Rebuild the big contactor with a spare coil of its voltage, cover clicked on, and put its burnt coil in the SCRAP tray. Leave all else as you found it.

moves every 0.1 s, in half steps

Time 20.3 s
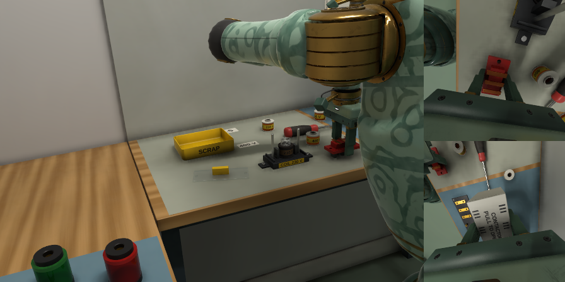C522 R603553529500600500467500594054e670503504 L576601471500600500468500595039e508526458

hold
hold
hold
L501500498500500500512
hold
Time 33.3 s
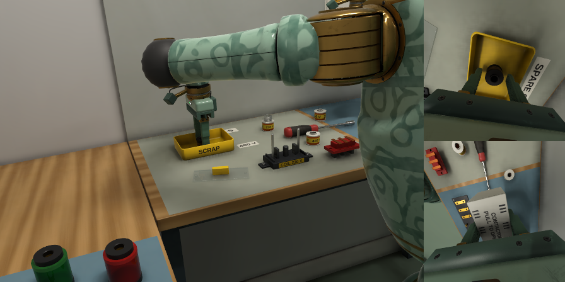C522 R603553529500600500467500594054e670503504 L486596497500600500468500595053e477529426

L514438508e501464506
L529436515
L554454532
L575476544
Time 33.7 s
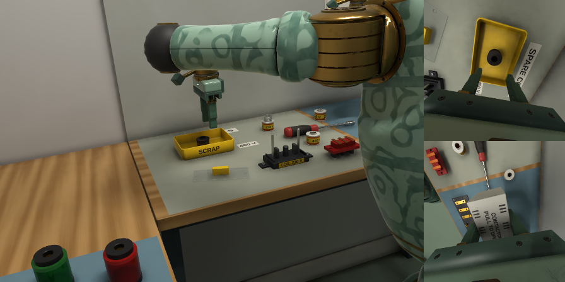C522 R603553529500600500467500594054e670503504 L494586501500600500468500595053e478523429

L588492554
L589498552
L590500553
L589498552
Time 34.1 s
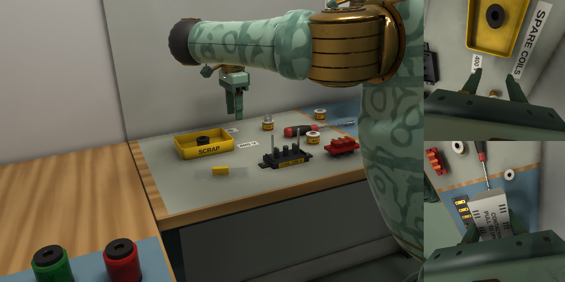C522 R603553529500600500467500594054e670503504 L513585512500600500468500595053e488523442

L590498553
L589500552
L583504550
L575508544e570502547
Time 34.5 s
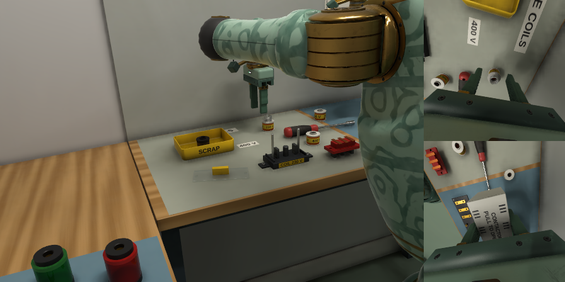C522 R603553529500600500467500594054e670503504 L531586523500600500468500595053e503523455

L550518530
L527524514
L508520503
hold
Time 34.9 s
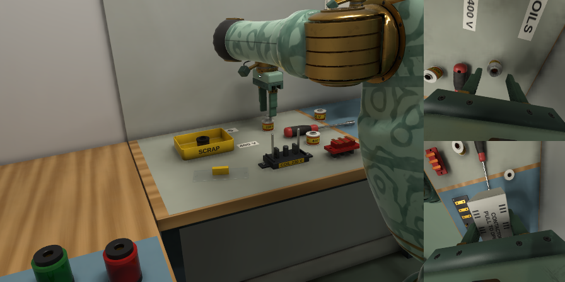C522 R603553529500600500467500594054e670503504 L536590526500600500468500595053e510525459

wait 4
L498498499
hold
hold
hold
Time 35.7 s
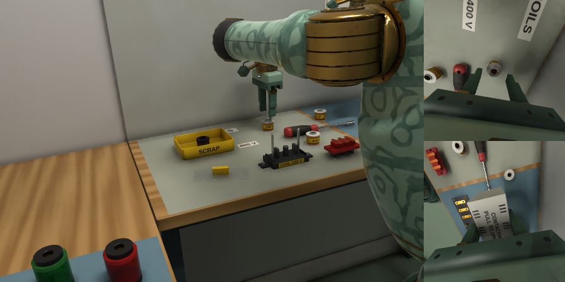C522 R603553529500600500467500594054e670503504 L536590526500600500468500595053e510525459

L501512498
L501526498
L500536497
L498536499
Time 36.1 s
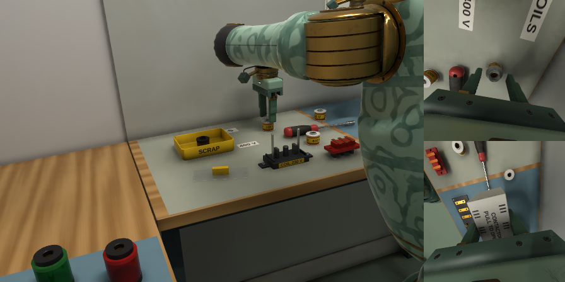C522 R603553529500600500467500594054e670503504 L536596526500600500468500595053e510528459

L501534498
L501526498
L501514498
hold
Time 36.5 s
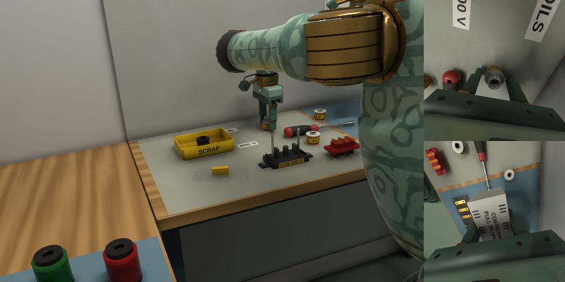C522 R603553529500600500467500594054e670503504 L536600526500600500468500595053e511532459

hold
hold
L498498499500500500478
hold
hold
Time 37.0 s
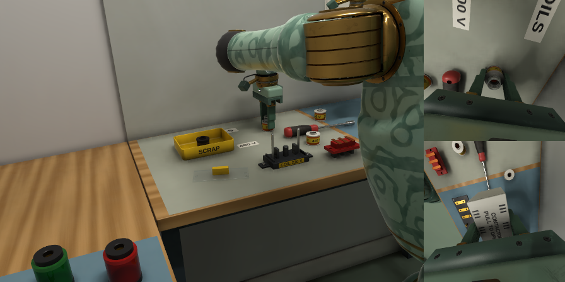C522 R603553529500600500467500594054e670503504 L536600526500600500468500595036e511532459

hold
L501486498
L501464498
L500442500
L501430498
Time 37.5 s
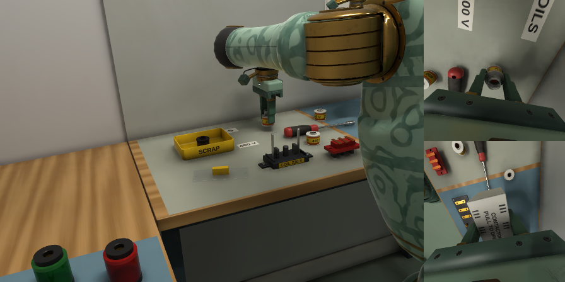C522 R603553529500600500467500594054e670503504 L536594526500600500468500595037e510528459

L503426490
L504428472
L504438447e454450471
L505458420
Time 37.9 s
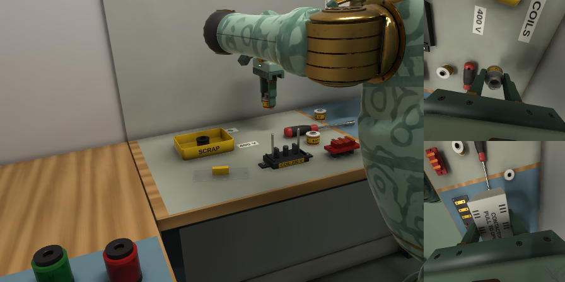C522 R603553529500600500467500594054e670503504 L537580521500600501468499595037e504519456

L507476398
L508486389
L509488385
L508488387
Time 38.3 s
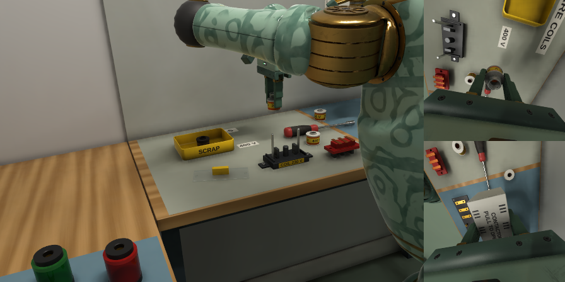C522 R603553529500600500467500594054e670503504 L538576499500600501468499595037e490514444

L508488387
L509490385
L509500392
L508516407
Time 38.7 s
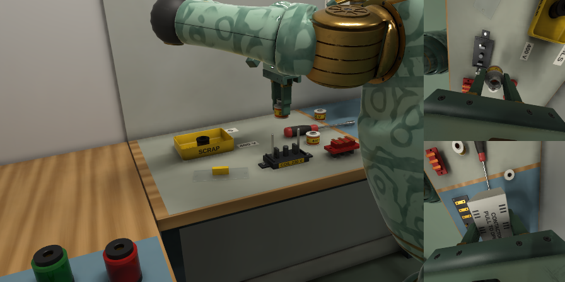C522 R603553529500600500467500594054e670503504 L539575476500600501468499595037e481511432

L505536435
L502552466
L501554488
L501548496
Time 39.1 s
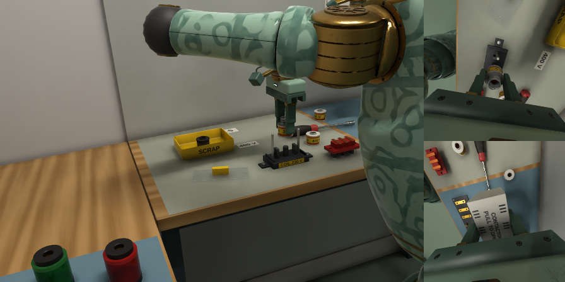C522 R603553529500600500467500594054e670503504 L539584468500600500468500595037e479516430

L501532498
L501514498
hold
hold
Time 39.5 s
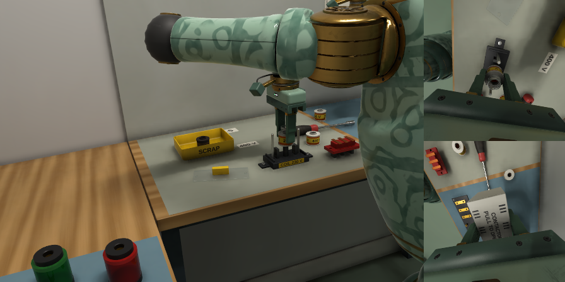C522 R603553529500600500467500594054e670503504 L539589467500600500468500595037e479519430

hold
L500500497
L500504497
L500506497
L500508500
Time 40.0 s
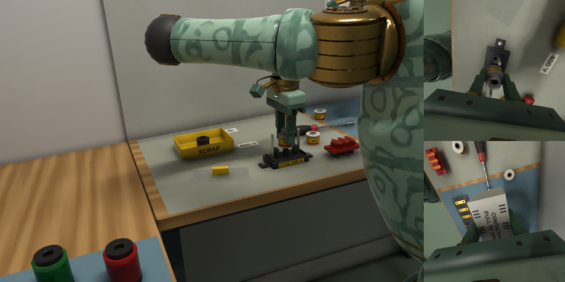C522 R603553529500600500467500594054e670503504 L539590467500600500468500595037e479519430

L500508500
L501508498
L501508498
L501508498
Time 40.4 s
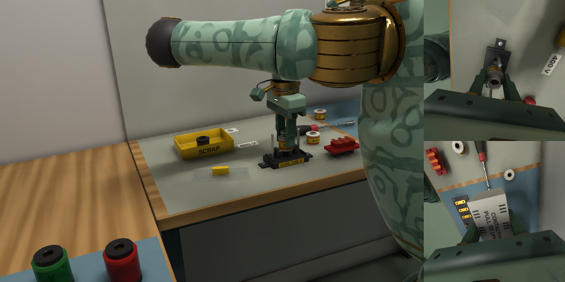C522 R603553529500600500467500594054e670503504 L539592467500600500468500595037e479521430

L500510500
L498510499
L500508497
L501508498
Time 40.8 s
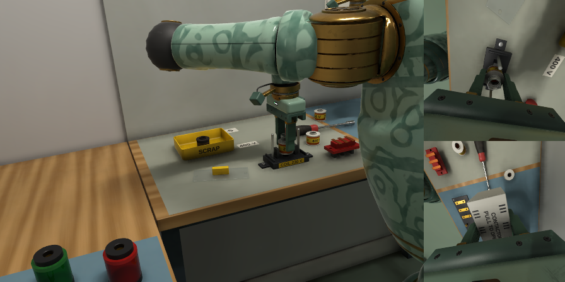C522 R603553529500600500467500594054e670503504 L539594467500600500468500595037e479522430

L501508498
L500508500
L500508500
L501508498
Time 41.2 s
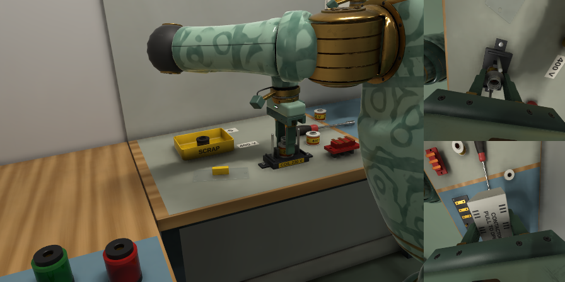C522 R603553529500600500467500594054e670503504 L539596467500600500468500595037e479524431

L501504498
hold
hold
L500502497500500500522
hold
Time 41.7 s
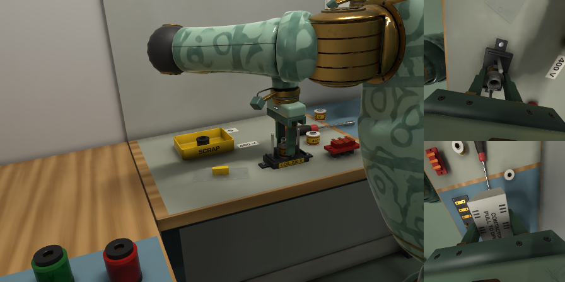C522 R603553529500600500467500594054e670503504 L539597467500600500468500595054e479524431

hold
L500498500
L500486500
L502466501
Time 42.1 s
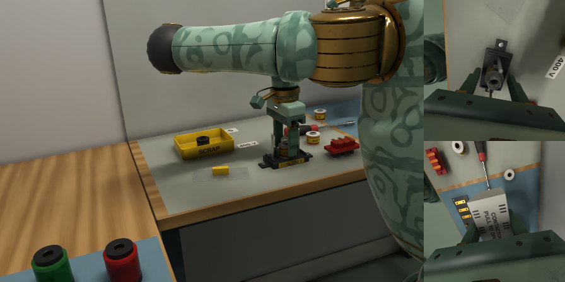C522 R603553529500600500467500594054e670503504 L539595467500600500468500595059e479524430

L503446500
L501434498
L513430500
L532432502
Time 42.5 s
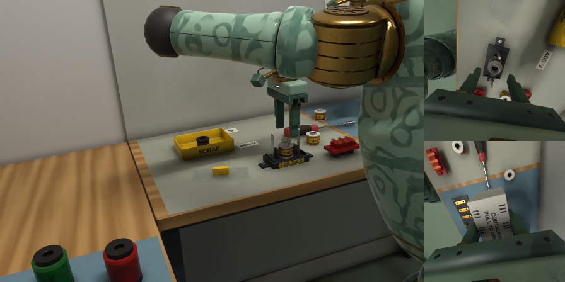C522 R603553529500600500467500594054e670503504 L541582467500600500468500595059e479516430

L559448506
L582474509
L597494510500500500500
L604502511
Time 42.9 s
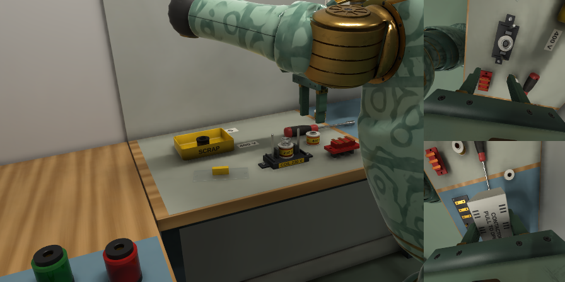C522 R603553529500600500467500594054e670503504 L558577469499600500468500595059e490509442

L597508510
L591520508
L569536506
L540552504
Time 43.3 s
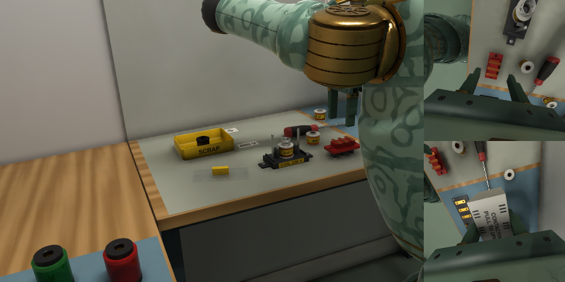C522 R603553529500600500467500594054e670503504 L575582471499600499468500595059e505510455

L517556501
L504550498
L501532498
L498514499
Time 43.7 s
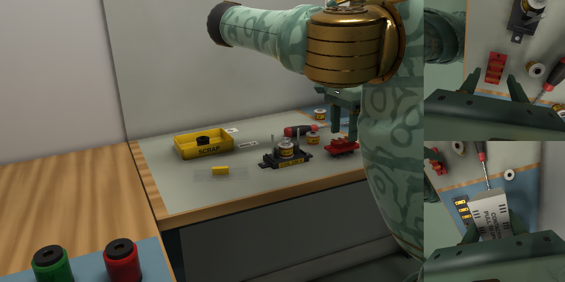C522 R603553529500600500467500594054e670503504 L576591471500600500468500595059e507517458

hold
hold
hold
L501520498502500501500
